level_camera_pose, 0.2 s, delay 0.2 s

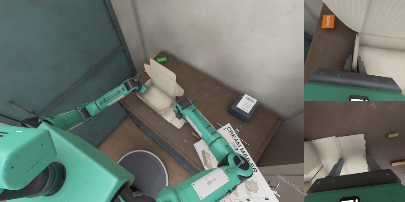R 70 967 350, -2 100 2, 73 3 -68, 73. L -174 956 613, 34 83 44, 70 8 -70, 15. Base. Camera 1004, -12 88 45, 99 14 0
R517742338498600502573503432073 L456739403534583544570508430015 B500500500

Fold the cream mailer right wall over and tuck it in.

R513732342496600503573505431069 L457743403536581546571508430015
